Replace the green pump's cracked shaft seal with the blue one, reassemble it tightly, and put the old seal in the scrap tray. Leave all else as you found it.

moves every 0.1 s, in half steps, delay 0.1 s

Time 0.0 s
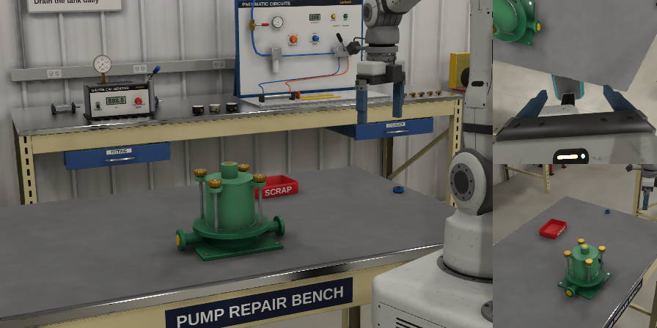C513 R572564628500600500577500564110e602475546

hold
R486500501500510500500
R466500503500528500500
R438500508500548498500
R412500512500568500500
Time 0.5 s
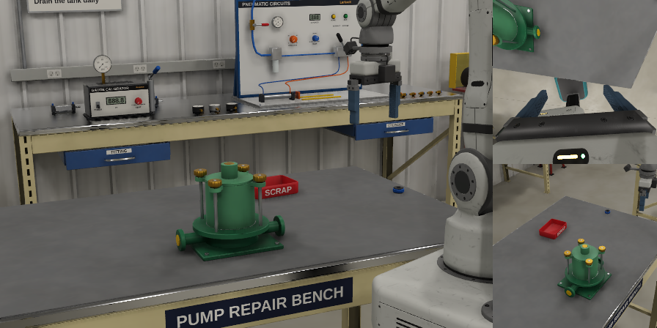C513 R568564628500600500585500553110e602475547

R394502512500582500500
R384502511500592500500
R380500513502596502500
R380500513502596502500
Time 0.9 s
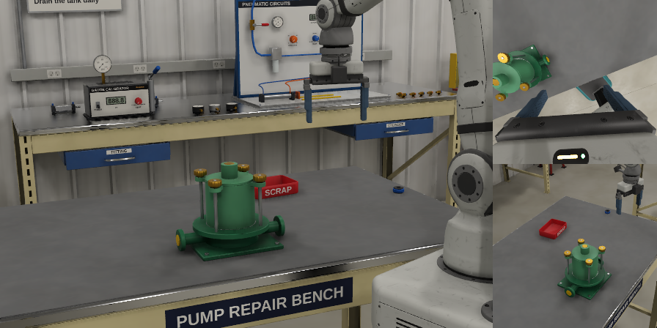C513 R545564630501600500600499495110e595476556

R380500513500594502500
R378502513500594502500
R378502513500596502500
R380502513502596502500
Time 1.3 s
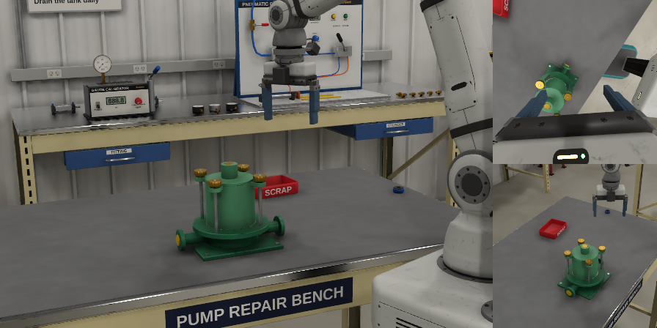C513 R520564633501600500574499433110e582480566

R380500513502596502500
R380500515500596502500
R386502513500592502500
R396502512500584500500
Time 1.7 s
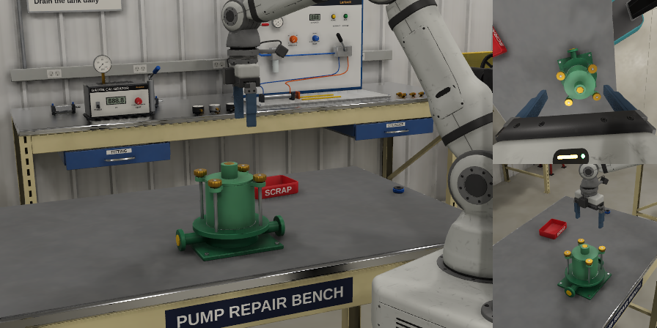C513 R492564635501600500506500400110e562491577

R416500507502568500500
R438500506502550502500
R464500503500530502500
R486500503500512502500
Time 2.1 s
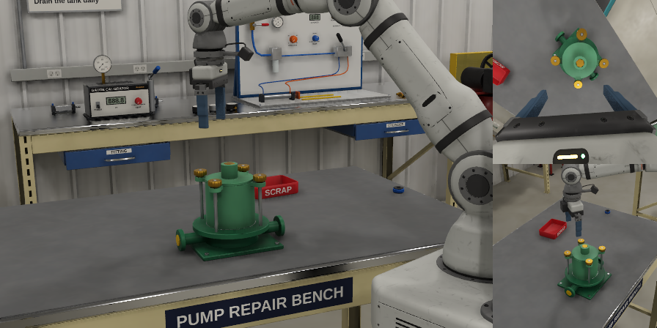C513 R479564636501600500469500405110e553498580

R498500500
hold
R502498498500500500500
R500500500
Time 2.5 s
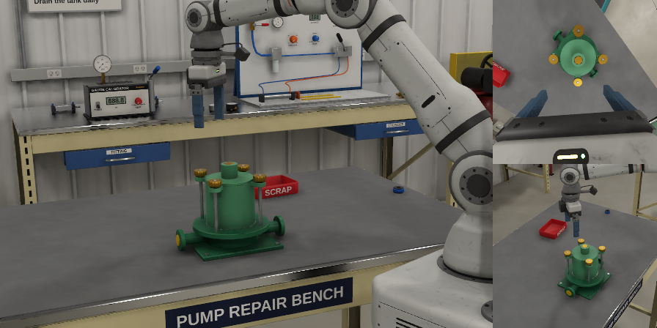C513 R478564636500600500467500406110e552499581

hold
hold
R500502500500500500460
R490520500500500500460
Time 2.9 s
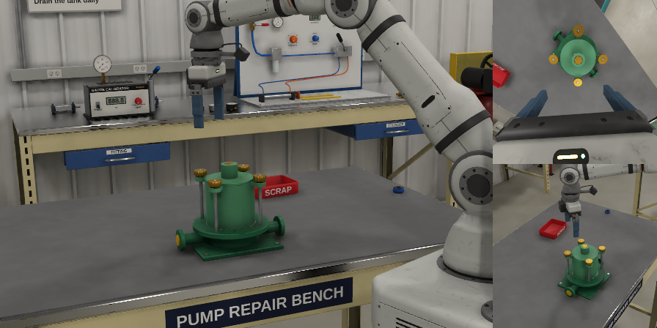C513 R478564636500600500467500406110e552499581

R480544501500498500460
R470576501500498500460
R470596501500498500460
R480596501500498500466
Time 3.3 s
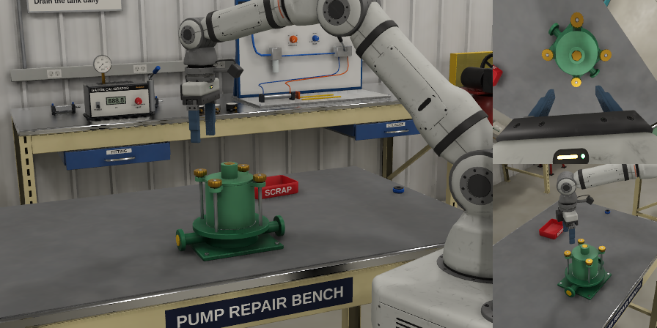C513 R472579636500600500468500405071e547504583

R490584500
R498562500
R500542500
R502522500
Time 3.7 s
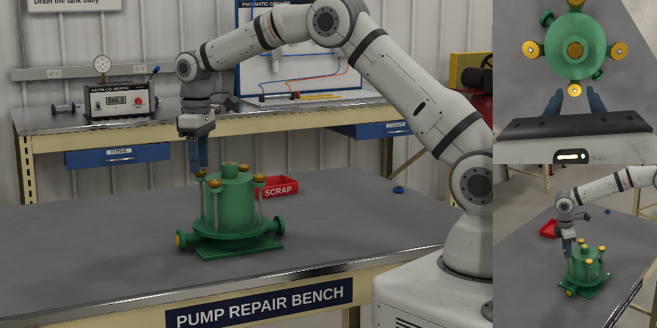C513 R471593636501600500468500405046e543508585

hold
hold
R500498500500500502472
hold
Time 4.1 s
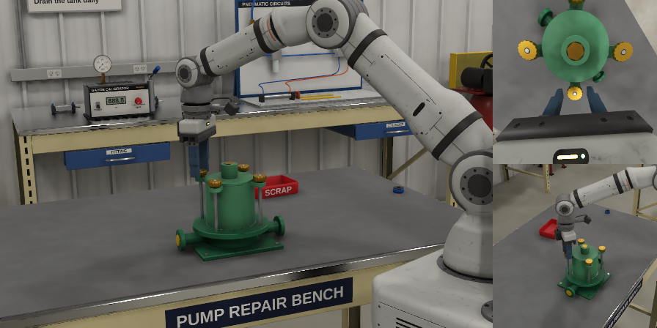C513 R471594636500600500468500405046e544508585

hold
hold
hold
hold
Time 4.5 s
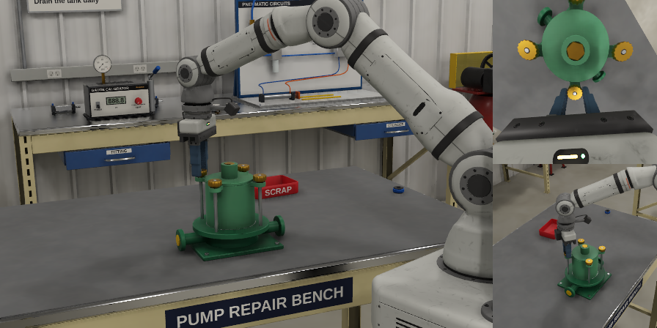C513 R471594636500600500468500405029e544508585

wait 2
R500500498500450500500
R500498498500402498500
R500498500500382498500
R500498500500380500500
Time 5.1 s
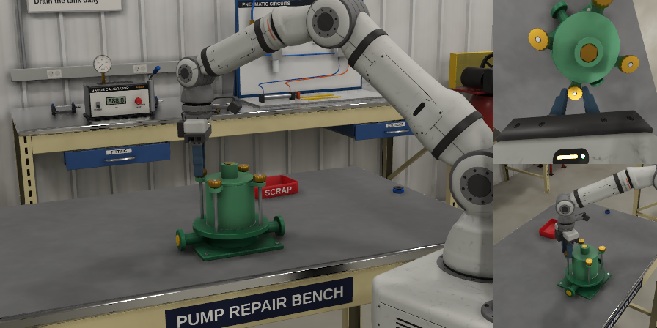C513 R471594636500600500512500401029e543508585

R500498500500380500500
R500498500500380500500
R500498502500380500500
R498498502500380500500
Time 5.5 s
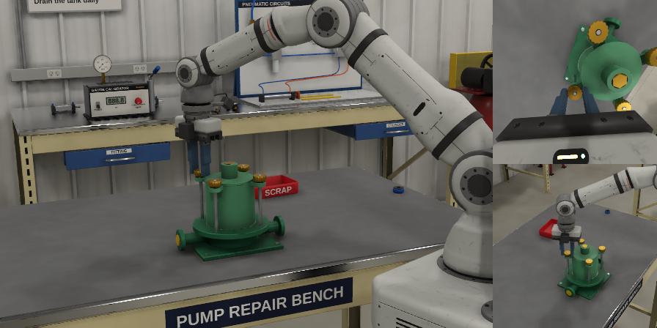C513 R471594636500600500584500445029e544508585

R498498502500380500500
R498498502500378500500
R496498502500378498500
R496498502500380500500
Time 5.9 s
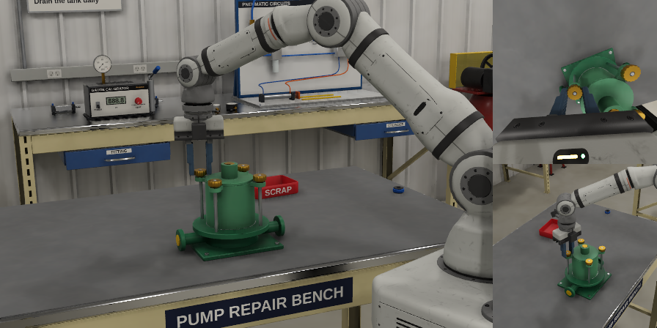C513 R472594636500600500595500530029e544508585

R496498502500380500500
R496498502500380500500
R496498500500380500500
R496498500500380502500
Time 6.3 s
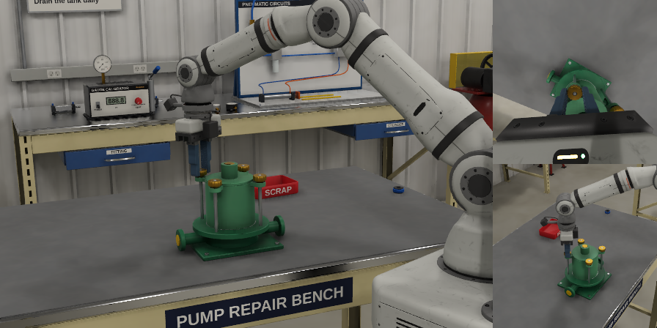C513 R472594636501600500539500592028e544508585

R494498500500378502500
R494498500500378500500
R494498500500380500500
R496498498500380500500
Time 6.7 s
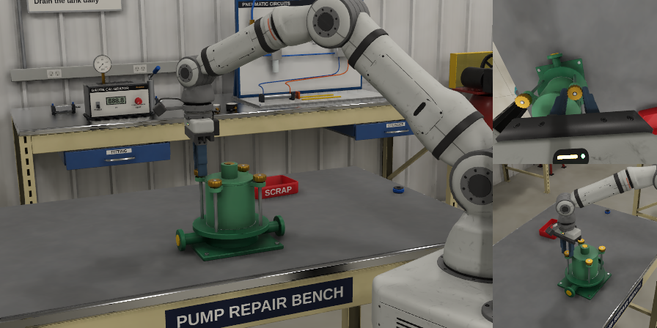C513 R472594636501600500464500593028e544508585

R496498498498380502500
R496498498498380500500
R496498498500380500500
R496498498500378500500
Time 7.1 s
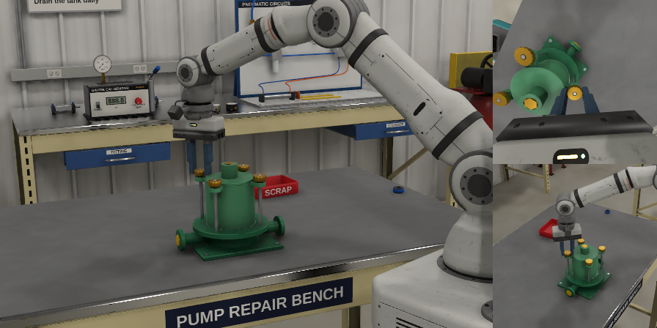C513 R472594637500600500406500533028e544508585

R496498498500378500500
R498498498500388500510
R498498498500428500509
hold
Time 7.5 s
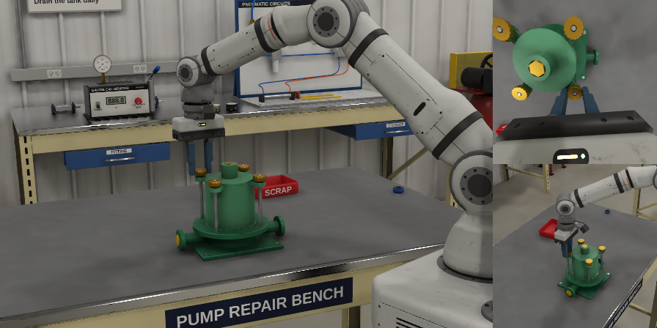C513 R471594637500600500417500444031e544508585

hold
R500500500500508500500
R500500500500548500500
R500500500500592500500
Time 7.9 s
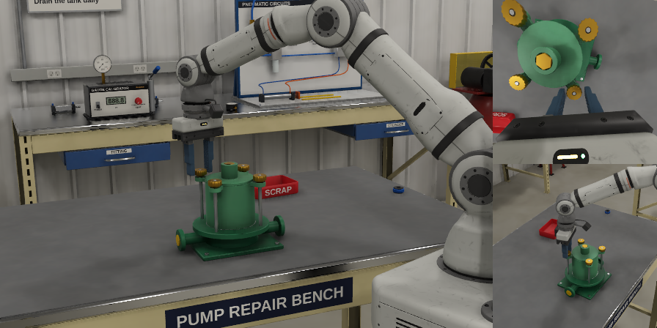C513 R471593636500600500419500441037e544508585

R500500500500616500500
R500500500500620500500
R500500500500620500500
R500498500500620500500
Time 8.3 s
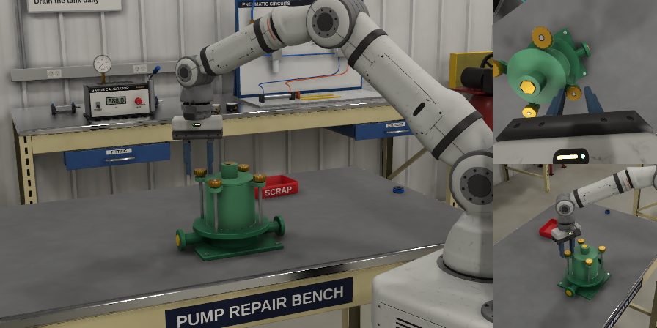C513 R471594636500600500403500523037e543508585

R502498500500620500500
R502500500500620500500
R500500500500620500500
R500500500502620500500
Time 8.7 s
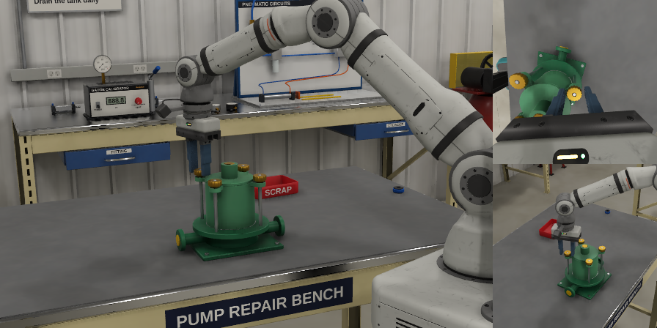C513 R471594636500600500455500589037e543508585

R500498498502620500500
R500498498500620502500
R500500500500618502500
R500500500500618500500
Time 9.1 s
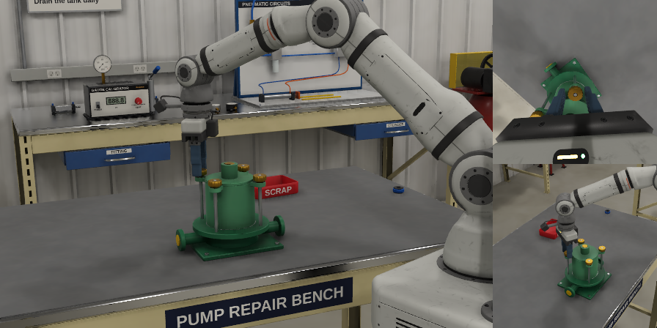C513 R471594636500600500539500592037e544508585

R500500500500620500500
R500500500500620500500
R502500500500620500500
R500498500500620500500
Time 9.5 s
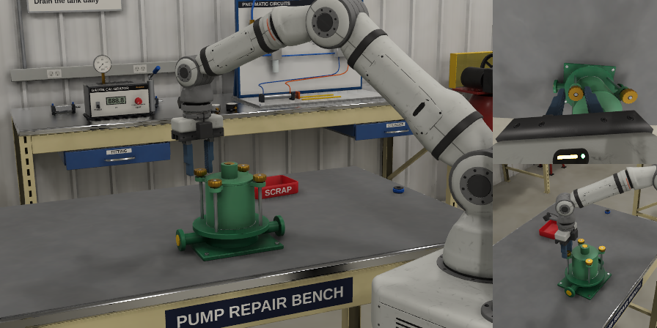C513 R471594636500600500596500530037e543508585

R500498500500620502500
R500500500502620502500
R502500500500620500500
R500500498500612500481
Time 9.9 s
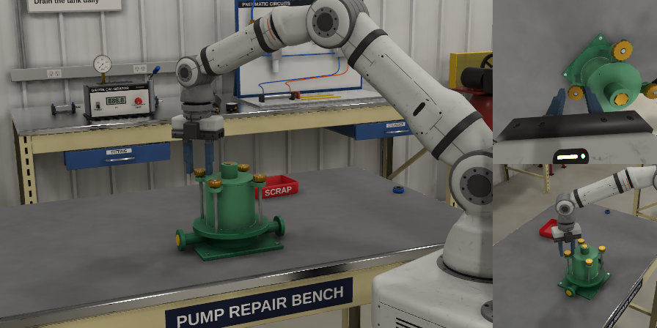C513 R471594636500600500584500446037e544508585

R500500500500572500500
hold
hold
R498498502500500500500
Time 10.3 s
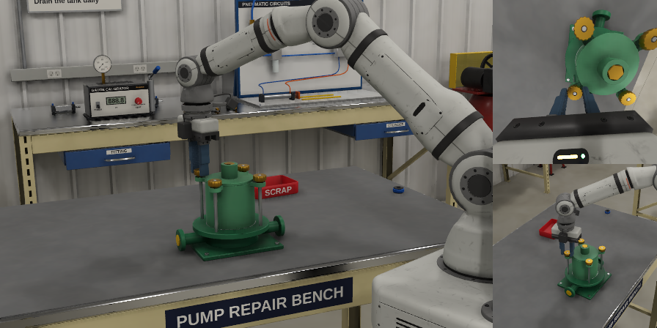C513 R471594636500600500554500416029e544508585

hold
hold
R498498502500452500500
R498498502500402500500
R498498502500380500500
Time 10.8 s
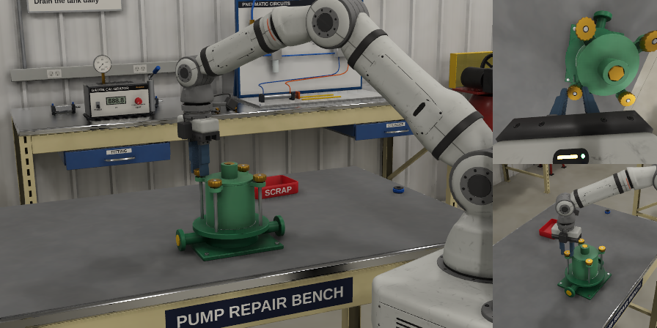C513 R471594636500600500563500422028e543508585

R498498502500378500500
R498498502500378500500
R498498502500378500500
R496498502500378500500
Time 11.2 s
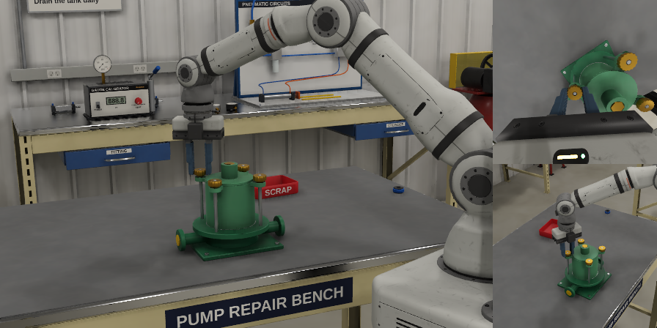C513 R472594636500600500600500497028e544508585

R496498502500378500500
R496498502500376500500
R496498502500376500500
R496498502500378500500
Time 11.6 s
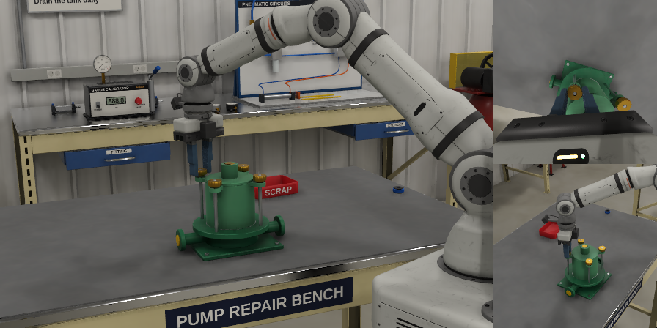C513 R472594636500600500558500582028e544508585

R494498500500378500500
R494498500500378502500
R494498500500378502500
R494498500500378500500
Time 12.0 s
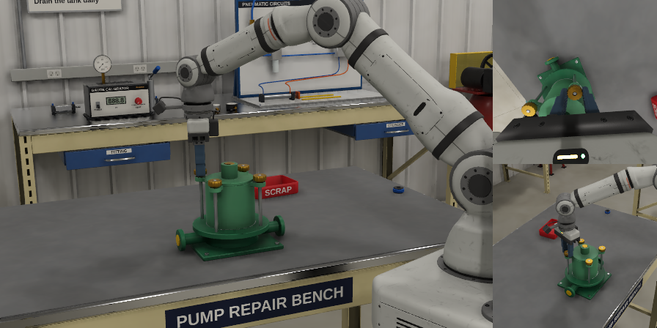C513 R472594636501600500486500599028e544508585

R494498498500376500500
R494498498498376500500
R496498498498378500500
R496498498498378500500
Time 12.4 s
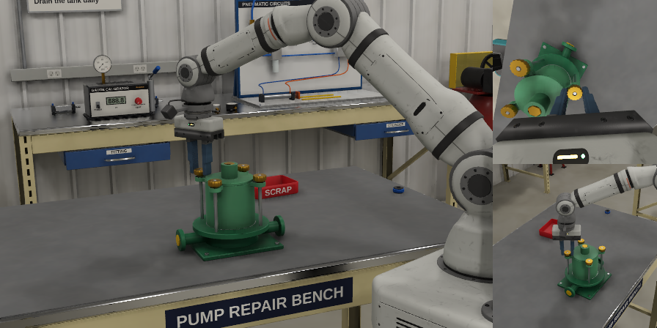C513 R472594637500600500410500543028e544508585

R496498498500378500500
R496498498500378500500
R498498498500386500510
R498498498500426500509
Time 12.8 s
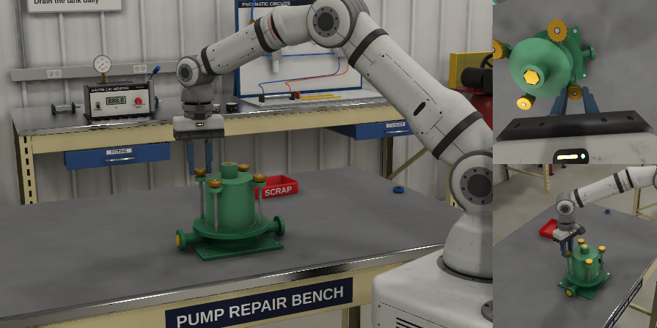C513 R471594637500600500405500469028e544508585

R498498498500468500500
hold
R500500500500508500500
R500500500500548500500
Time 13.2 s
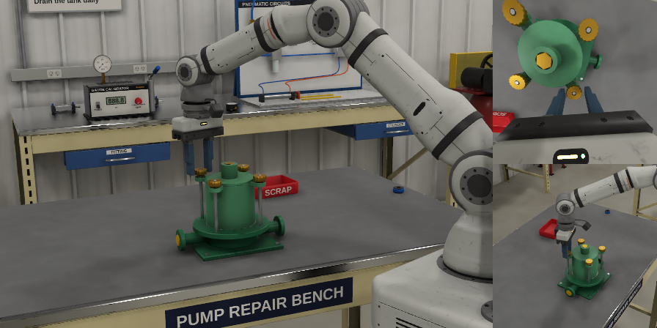C513 R471593636500600500420500440037e544508585

R500500500500592500500
R500500500500614500500
R502498500500620500500
R502498500500620500500
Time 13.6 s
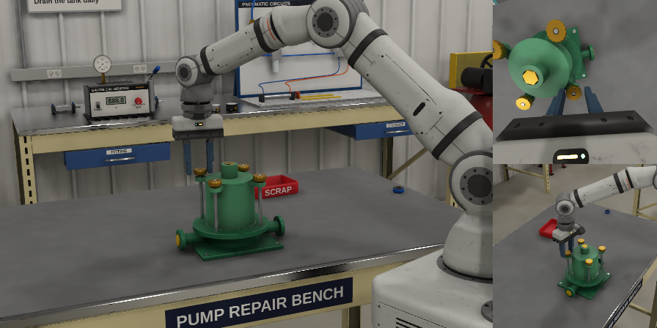C513 R471593636500600500400500490037e544508585

R500498498500620500500
R500500500500620500500
R500500500500620500500
R500500500500620500500
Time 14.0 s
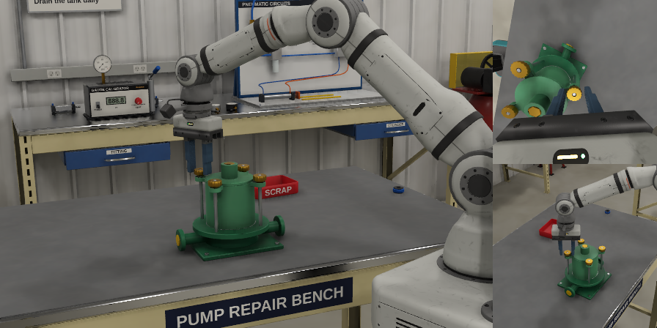C513 R471593636500600500428500570037e544508585

R500500500502620500500
R500500500502620500500
R500498498500620502500
R502498498500620502500
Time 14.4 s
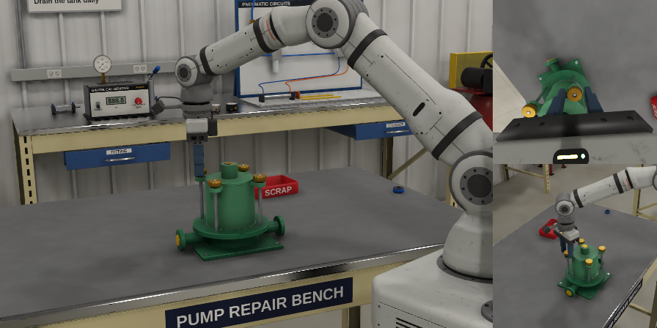C513 R471594636501600500508500600037e543508585

R502498500500620500500
R500500500500620500500
R500500500500620500500
R500500500500620500500
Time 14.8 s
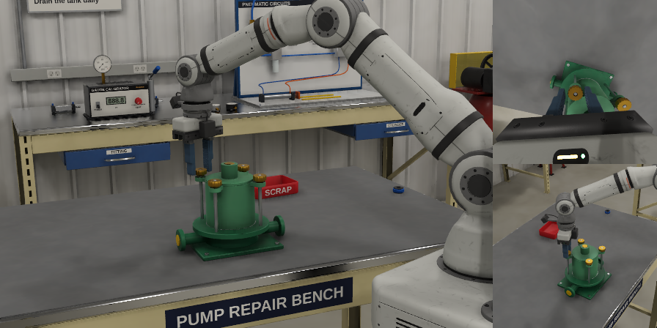C513 R471593636500600500581500558037e544508585

R500500500500620502500
R500500500500620502500
R500498500500620500500
R500498500500620500500
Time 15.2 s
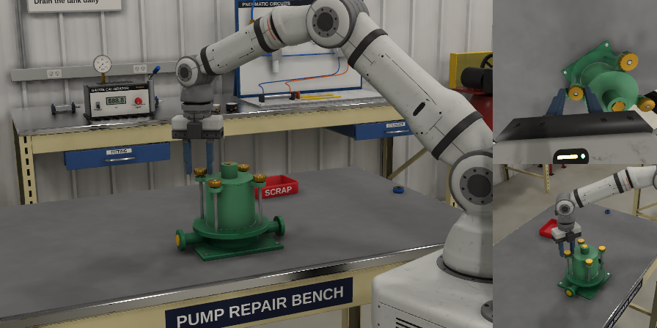C513 R471593636500600500597500475037e544508585

R500500500500612500481
R502500500500570500500
R502500500500526500500
hold
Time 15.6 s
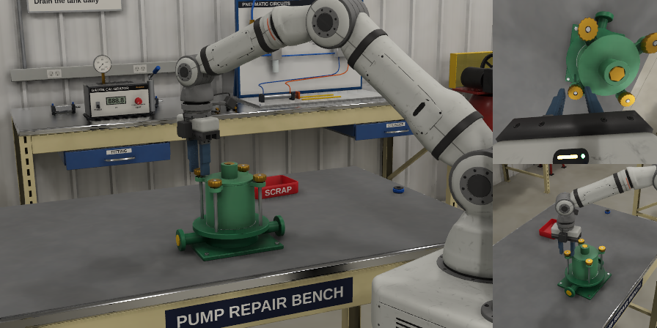C513 R471593636500600500556500417036e544508585

hold
R498500500502500500500
hold
hold
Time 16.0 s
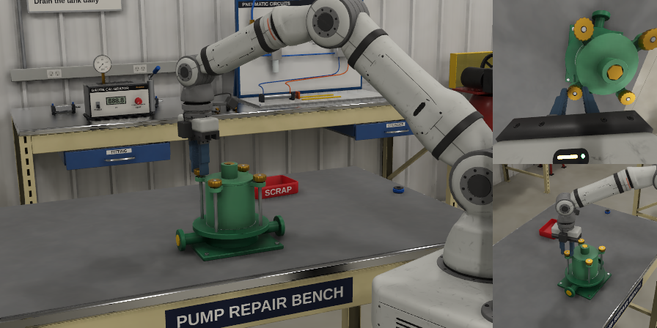C513 R471593636500600500554500416028e544508585

R498498500500452500500
R498498500500402500500
R498498500500380500500
R498498500500378500500
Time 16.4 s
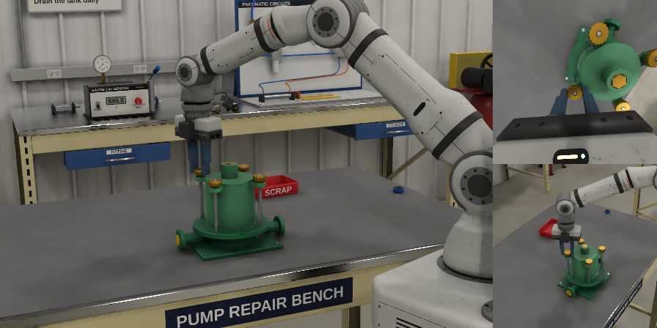C513 R471593636500600500578500438028e544508585

R498498502500378500500
R498498502500378500500
R496498502500378500500
R496498502500378500500
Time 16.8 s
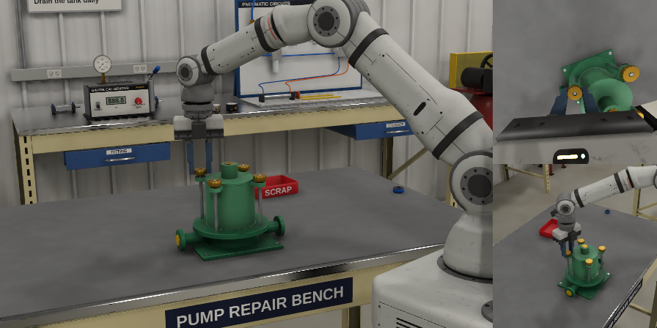C513 R472593636500600500595500530028e544508585

R496498502500378500500
R496498500500378500500
R496498500500378500500
R496498500500378500500
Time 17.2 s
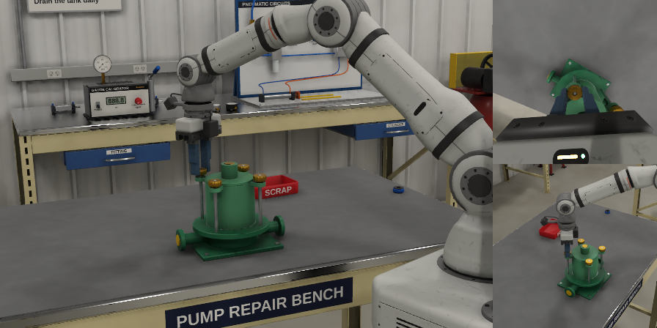C513 R472593636500600500538500592028e544508585

R496498500500378500500
R496498500500378500500
R496498500500378500500
R496498500500378500500
